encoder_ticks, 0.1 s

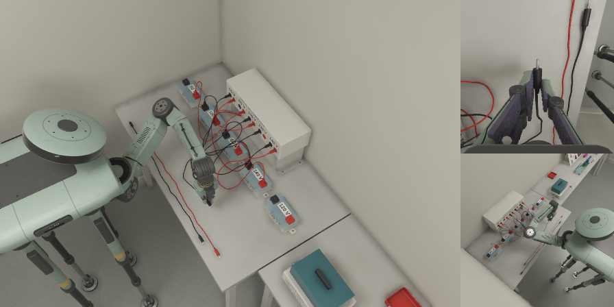R joints -35 103 70 129 -113 -96 -9, 515 -184 110, 0 0 -100, -100 -3 0, 10. Torso joints 590. Base. Camera 164 -962 1669, 29 49 -82, 86 -52 0
1648,3224,2849,3516,764,952,1946,10,590,0,0,2048

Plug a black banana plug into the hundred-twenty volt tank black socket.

1746,3273,2862,3412,756,856,2115,0,589,0,0,2048
